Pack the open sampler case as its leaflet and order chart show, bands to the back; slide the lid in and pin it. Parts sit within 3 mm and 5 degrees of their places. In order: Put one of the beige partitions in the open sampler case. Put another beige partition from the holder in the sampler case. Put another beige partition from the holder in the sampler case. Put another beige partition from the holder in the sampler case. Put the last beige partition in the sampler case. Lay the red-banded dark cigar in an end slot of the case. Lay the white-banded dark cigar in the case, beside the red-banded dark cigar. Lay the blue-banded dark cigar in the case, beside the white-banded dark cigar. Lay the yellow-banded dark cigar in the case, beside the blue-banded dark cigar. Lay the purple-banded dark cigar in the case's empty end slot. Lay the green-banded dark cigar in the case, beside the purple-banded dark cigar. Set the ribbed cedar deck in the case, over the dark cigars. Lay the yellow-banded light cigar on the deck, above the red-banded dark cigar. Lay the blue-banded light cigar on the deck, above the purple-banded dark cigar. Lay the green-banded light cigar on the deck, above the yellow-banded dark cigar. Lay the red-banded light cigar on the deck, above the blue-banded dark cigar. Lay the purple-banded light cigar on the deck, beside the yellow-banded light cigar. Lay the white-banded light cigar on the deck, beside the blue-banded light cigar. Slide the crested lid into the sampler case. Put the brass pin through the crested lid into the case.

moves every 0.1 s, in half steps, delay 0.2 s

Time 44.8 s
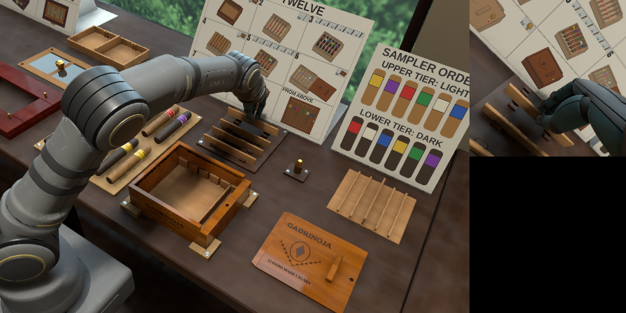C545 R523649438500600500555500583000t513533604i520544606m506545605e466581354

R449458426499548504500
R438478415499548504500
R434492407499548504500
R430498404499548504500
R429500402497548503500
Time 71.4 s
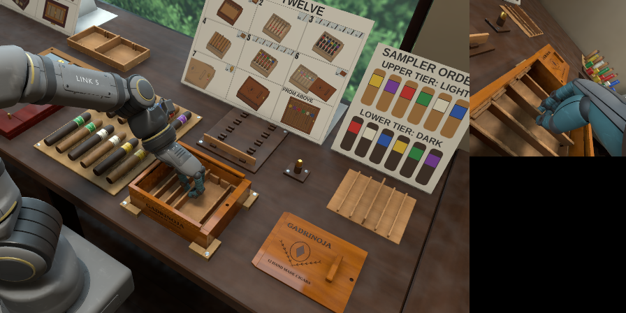C545 R492653381507600498583493445000t513533604i520545605m506545605e420570342

R502504501t500499500i500501500
R502502501500498500500t500498500i500502500m500502500
Rt500498500i500503500m500502500
Rt500498500m500502500
Ri500503500m500503500
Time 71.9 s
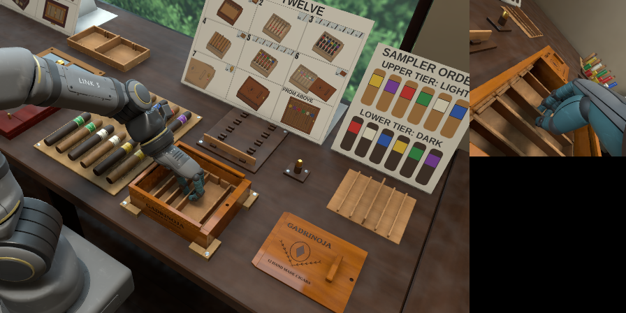C545 R492655381510599496584489446004t512531604i520547605m506547605e422570343

hold
R501486502500498500500i500501500
R499464504500494500500m499500500
R502448509499484502500
R506446514499470504500
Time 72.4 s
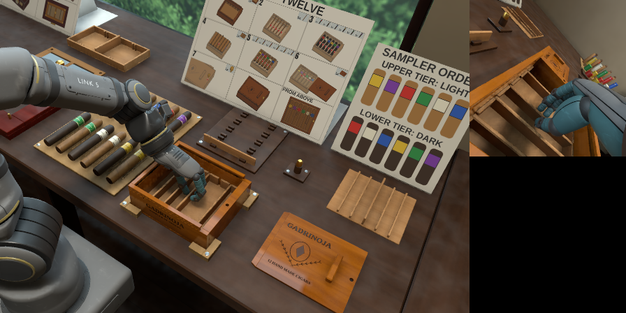C545 R492654381510599496584490447009t512529604i520550605m506550605e422570343

R512454522496458505500
R518462530496452505500
R521470535497450503500t500498500i500501500m500502500
R524476538497450503500
R525480541497450503500
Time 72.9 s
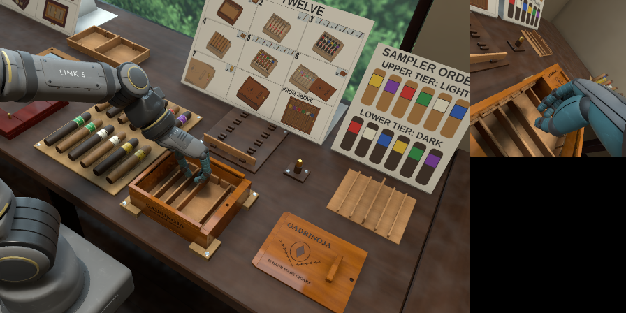C545 R493644385508600496595491469009t512529604i520550605m505550605e414571340

R527484543499450504500i500501500
R526488545499450504500
R526490545499450504500
R526492545499450504500
R528494546499450504500
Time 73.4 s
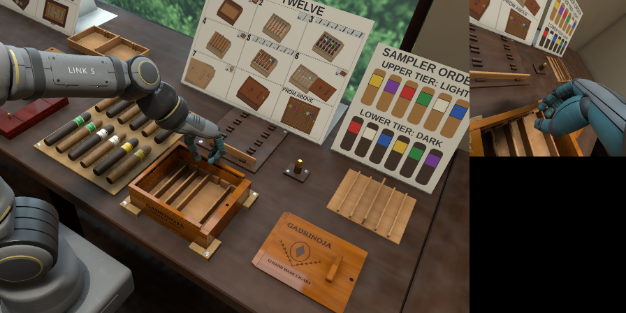C545 R498640394506600497600494504012t512527604i520552605m505552605e417570338

R528496546499450504500
R528498546499450504500
R527500543499450504500
R527504543501450504500
R529506544501450502500
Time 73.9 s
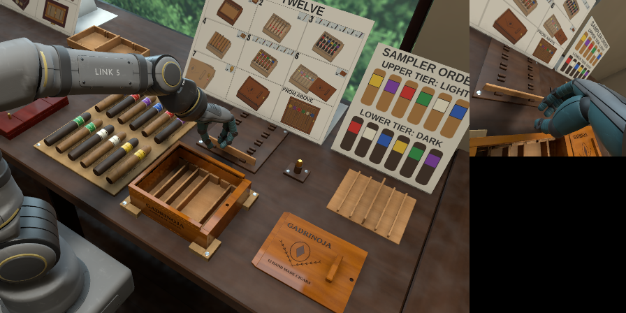C545 R503640404504600498592498539012t512527604i520552605m505552605e425569338

R529510544501450502500
R527516543501450502500
R524522540501450502500
R521526533501452502500
R516528523501456502500
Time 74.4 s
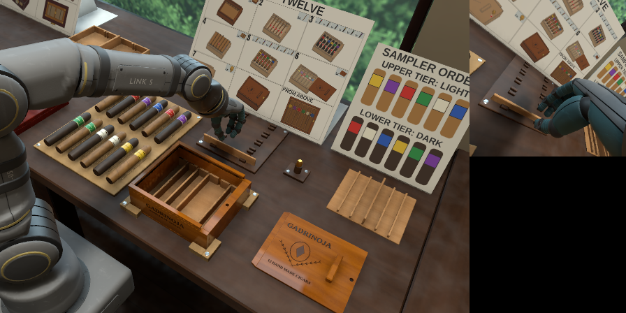C545 R508642413501600499573500569012t512527604i520552605m505552605e436569342

R510524515502466501500
R505516510
hold
hold
hold
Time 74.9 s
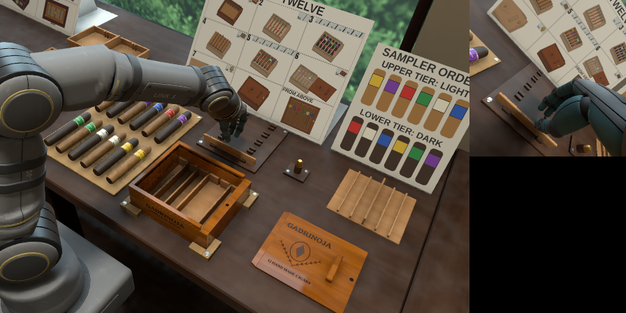C545 R511646417501600500553500585012t512527604i520552605m505552605e444570345

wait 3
R499522498499500502500
R497540497499502502500
R497548497
R498538499t500502500i500497500m500497500
R498524499t500504500i500495500m500495500
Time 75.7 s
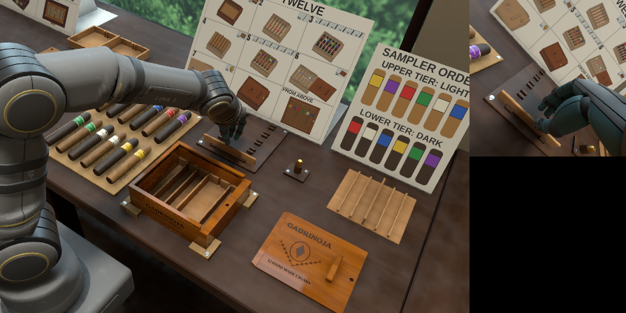C545 R511649417500600500553500585012t512527604i520552605m505552605e445571346

R500512500500498500500t500504500i500495500m500495500
Rt500504500i500494500m500494500
Rt500504500i500494500m500494500
Rt500502500m500499499
Rt501504498i499498498m500498498
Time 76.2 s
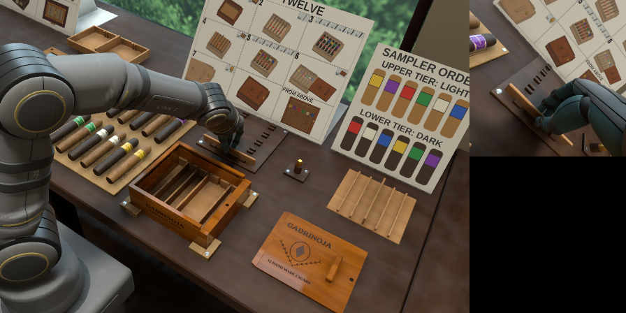C545 R510654417500600500553500585003t512531604i520547606m505547606e447571347

Rt501508497i498497498m500497498
Rt501511496i498495497m500495498
hold
R502496501i499494498
R501474498500502500500
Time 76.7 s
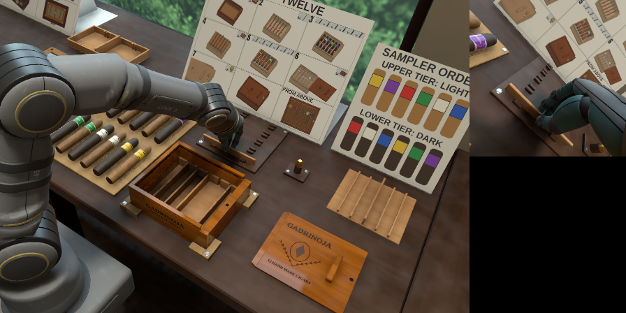C545 R510654417500600500553500585000t512532604i520545606m506545605e447571347

R499450496500508500500
R495430490500520500500
R492426485500532500500
R490432476500540500500
R486442469500544500500
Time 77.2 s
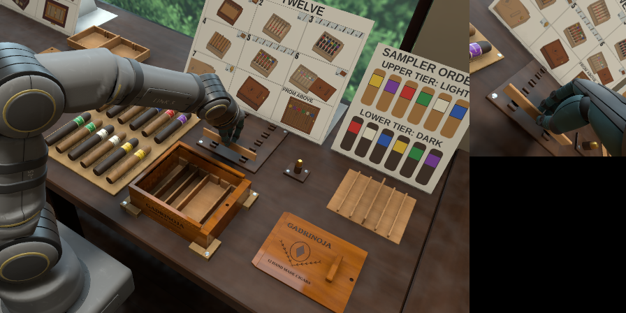C545 R510648416500600500556500583000t512533604i520545605m506545606e443570345

R484456456500548500500
R481470444500548500500
R479482436500548500500
R477492429498548501500t502509497m499494497
R478496427498548501500
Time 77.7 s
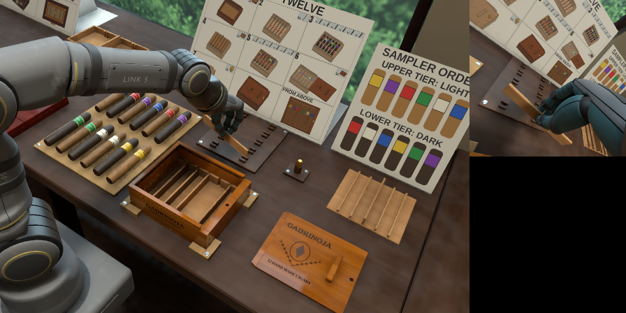C545 R507637409500600501579500561000t512533604i520545605m506545606e432569340

R477500422499548502500e432508484
R477500422500546500500
R477500422500546500500
R477498424498546499500
R478500427498548501500
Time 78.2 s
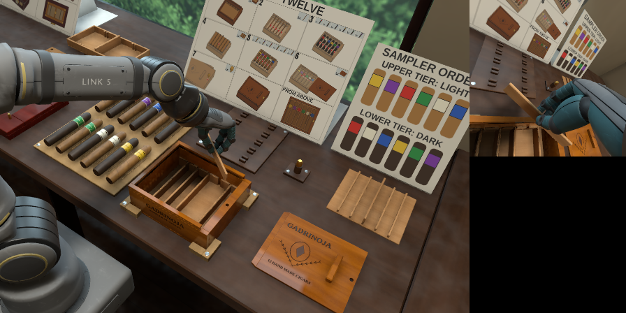C545 R502636393500600501595500532000t513533604i520545606m505545605e419570335

R481512436499546502500
R488524450499542502500
R494538471500540500500
R500546487500538500500
R501546496498540499500
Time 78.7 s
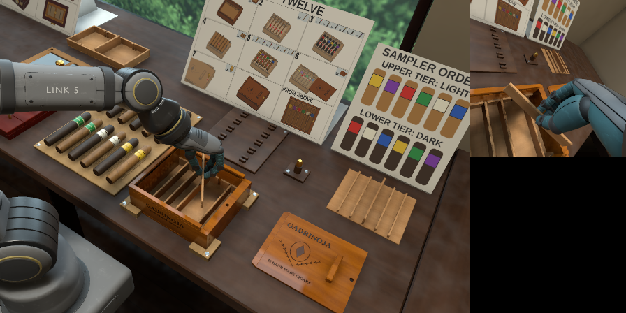C545 R497637379500600501600500499000t513533604i520545606m505545605e407573334

R502540501498542499500
R502532501500540500500
R502524501500536500500
R502516501
R501508502500512500500
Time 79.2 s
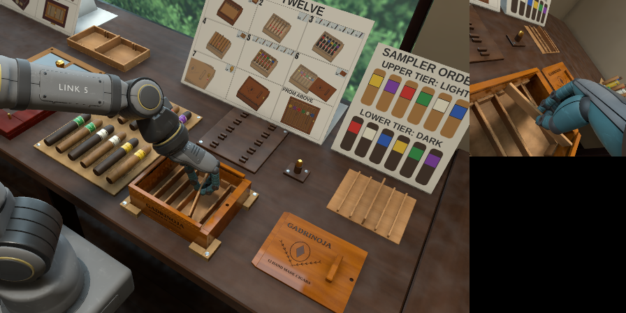C545 R497646377500600500596500471000t513533604i520545606m505545605e410572341

hold
hold
hold
hold
R502500501498510499500
R502502501495520496500
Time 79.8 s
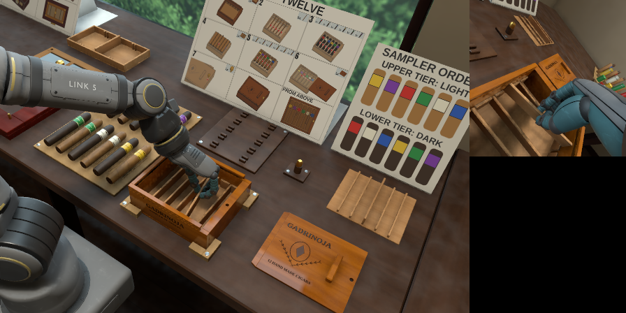C545 R497648377500600500592500461000t513533604i520545606m505545605e413571343

R502502501495526496500
R502504501495526496500
R502504501497518497500
R502506501
R502506501498504499500
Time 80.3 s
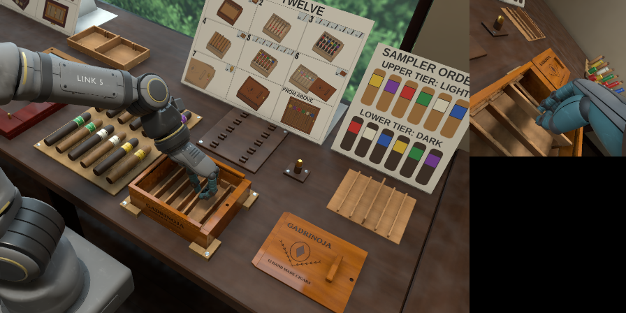C545 R497648377502600497586497449000t513533604i520545606m505545605e416571345

R500508500
hold
hold
hold
R502500501
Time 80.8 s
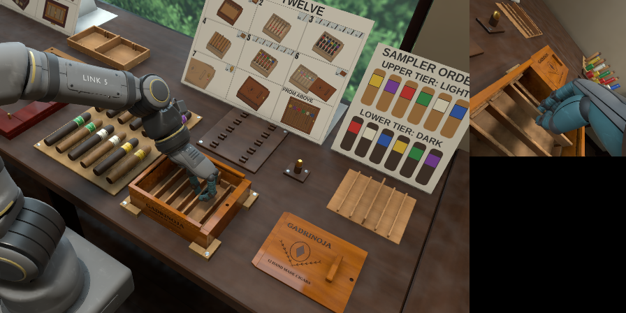C545 R497650377502600496584496446000t513532604i520545606m505545605e418570345

hold
hold
R502510501499500496500
R502518501498500493500
R499526502497500491500
R499526502497498491500t501507497i499496498m500496498
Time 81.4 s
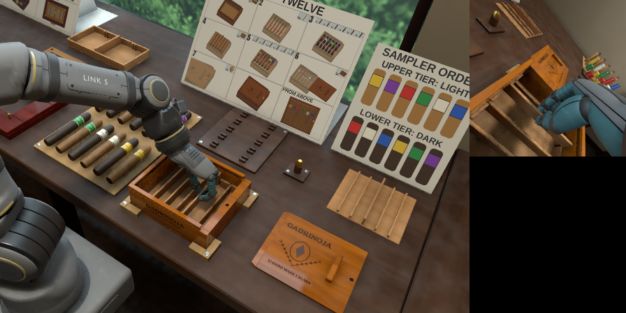C545 R497650377503600496584496446000t513532604i520545606m505545605e419570345

R499520502t500502499i500499499m500499499
R501510502499498498500t500499500i500501500m500501500e500500506
R502504501498498499500t500499500i500501500
Rt500498500i500502500m500502500
Rt500498500i500503500m500503500
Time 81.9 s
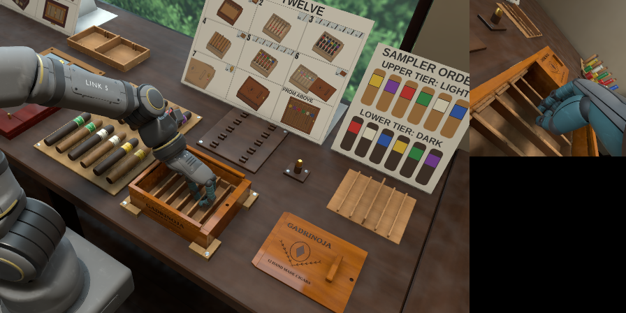C545 R497654377508600494584490447002t513532604i521545605m506546605e420570346

Rt500498500
Ri500503500m500503500
hold
R499488502i499501500
R496466505
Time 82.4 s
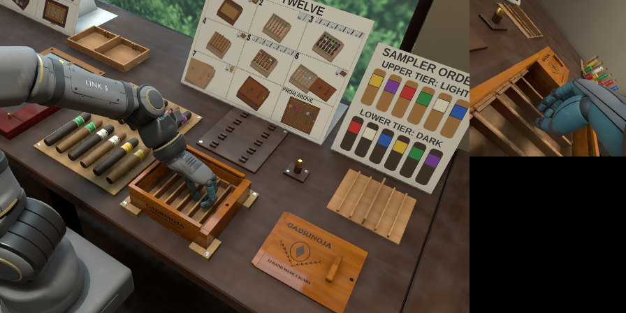C545 R497655377508599494584490448008t512529604i521549605m506549605e420570347

R486444521501500502500
R473432542505500506500
R461430561506500508500
R453432576506500508500
R451438575506500508500
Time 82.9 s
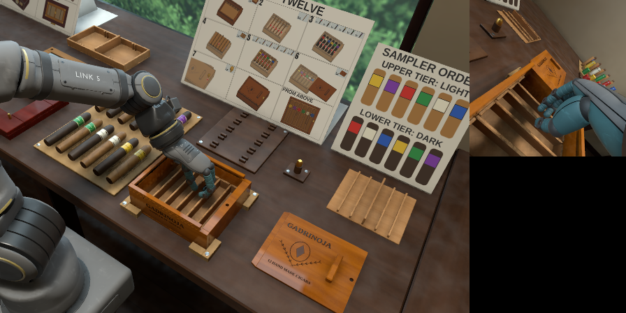C545 R495647380507600494585491447009t512529604i520550605m506550605e416571346

R455450568506500508500
R466464551
R483480530503500505500
hold
hold
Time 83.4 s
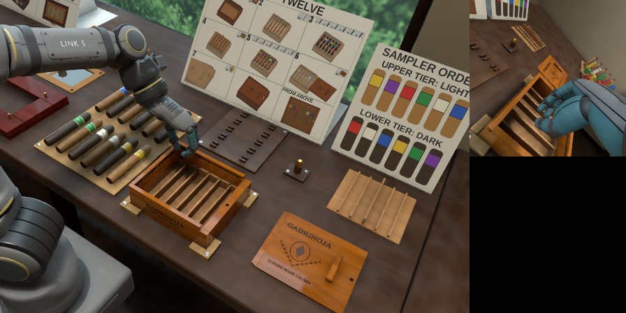C545 R486635394502600499585497447009t512529604i520550605m506550605e416571345

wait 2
Rt500499501i500502501m500499500
Rt500491502i500512502m499494495
Rt500477502i498525502m499485479
Rt500468500i495532499m499486465
Rt500470497i495527496m501495466
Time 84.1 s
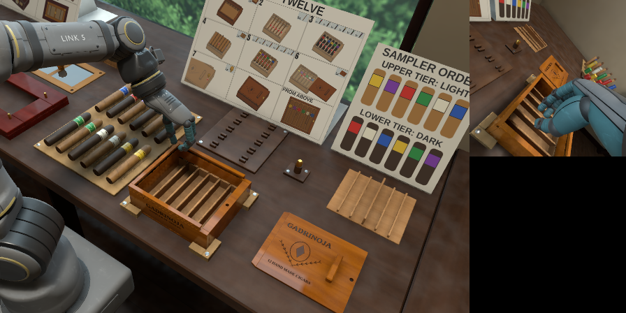C545 R485634396501600499585499447012t512526605i520553606m505549604e417571345

Rt501480497i495515496m501500480
Ri497506498
Rm500500496
hold
hold
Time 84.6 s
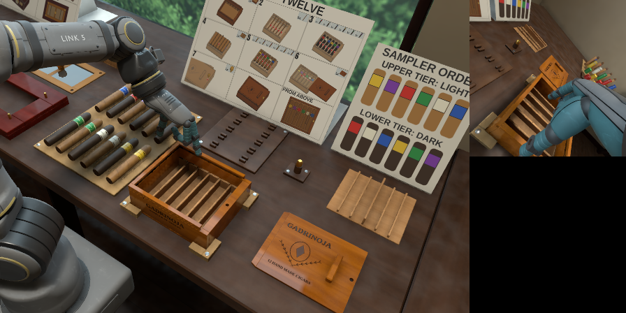C545 R485634396501600499585499447058t513491604i514586605m505536565e417571345

hold
R484504527t499510501i499495501
R468508551t499516501i499489501
R461510561t500515501i500489501
R463510556t500512500i500488500
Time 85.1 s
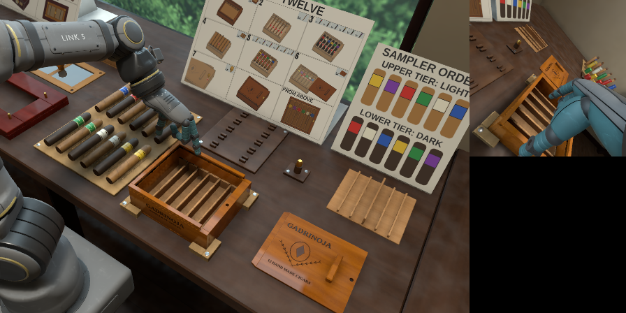C545 R483635398501600499585498447054t513495604i513585605m505536562e418570345

R468506551t500513500i500488500e648502492
R471504548t500513500i500488500e643512503
R470510552t500511500i500488500e620524525
R457518569t500499500i500498500e598536556
R443524587t500504499i501494499m500500499e583548587
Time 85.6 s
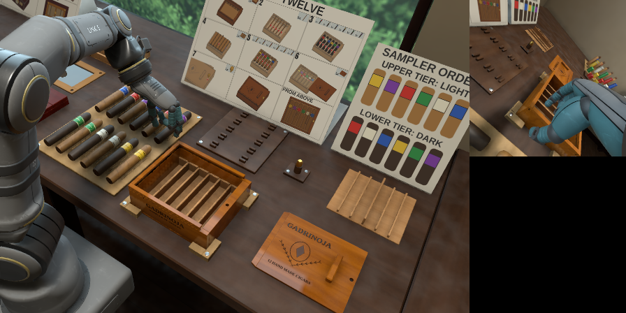C545 R476636409501600499585499447023t513515605i512566605m505536562e441570345

R433528601t500502500i500495500m500500501e562558608
R429530606t500502500i500497500m500500501e526558616
R427532608t500505499i500494499m500500499e489554616
R427532608t500501500i500499500m500501500e459550611
R427532608t500504499i500496499m500500499e440552605
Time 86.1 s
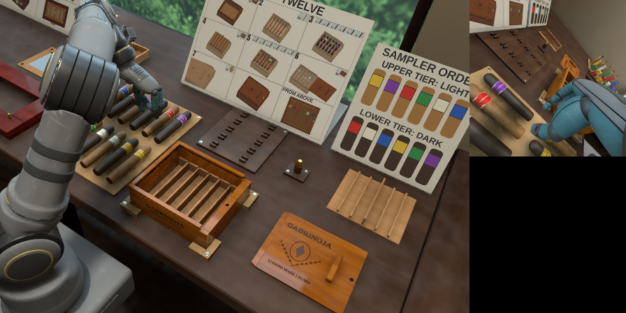C545 R464641428501600499585498447016t513519604i513559605m505536562e457579362

R428530604t500498501i500502501m500500501e429556598
R435528593t500503500i500497500e431558584
R448524576t500499500i500501500e439554565
R467516549i500501500e457536539
hold
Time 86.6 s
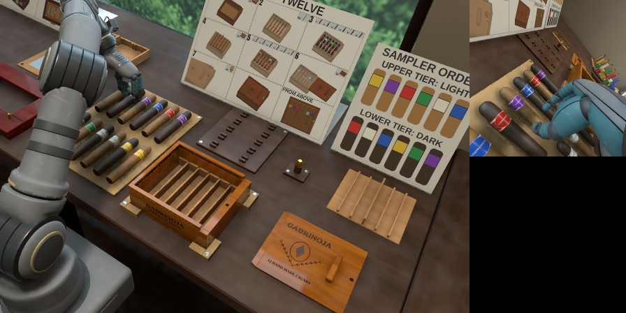C545 R449648449501600498585498447012t513522604i513556605m505536562e446591384

hold
hold
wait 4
R502498499
hold
hold
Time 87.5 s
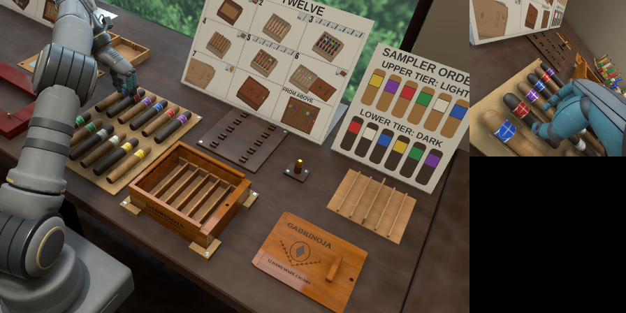C545 R446649453501600499585499447014t513521604i513558605m505536562e440596389

R502516499
R501532498500502500500
R501540498
R501536498t500501500i500498500
Rt500504500i500496500
R502510499500498500500i500496500
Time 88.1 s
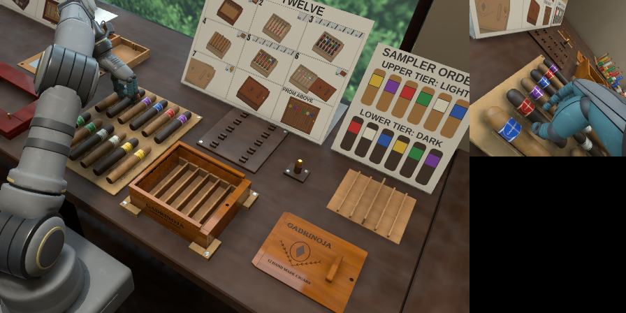C545 R446654453501600499585498447014t513521604i513558605m505536562e441596390

Ri500495500
Rt500503500i500497500
Rt500502500i500497499
Rt501506499i501493498m500500498
Rt501510497i502490496m500500497
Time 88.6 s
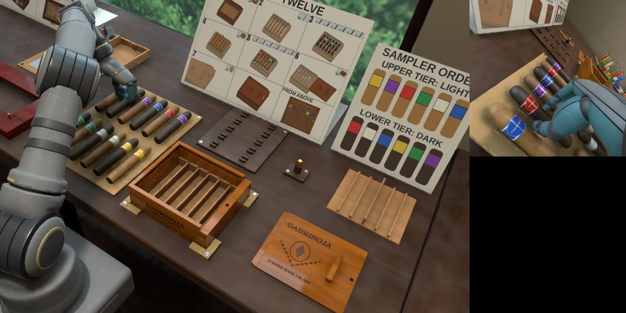C545 R446656453501600499585498447009t513524604i513554606m505536562e441597390

Ri501491497
R504486495502500501500t501511497i501490497m500500497
R508462486503500503500m500500497
R521444463507500511500
R541440433509500517500m500500497
